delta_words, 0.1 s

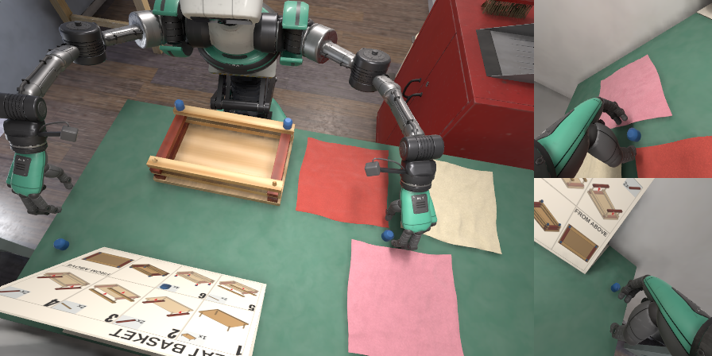R -490 614 282, -1 100 2, -25 2 -97, 45, tips 15 17 124, 24 77 126, 6 77 125, -10 40 66, -21 39 59. L 318 659 218, 0 100 -1, -16 1 99, 48, tips 15 -15 124, 23 -78 126, 6 -79 125, -10 -40 66, -22 -39 60. Base. Camera 1511, 1 88 48, 100 -1 0

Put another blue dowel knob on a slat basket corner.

R right 0 tipaway 0t500501500i500500500m500500500r500500499l500501500 L down 2 open 1t500500500i500500500m500500500r500500500l500500500 B500500500
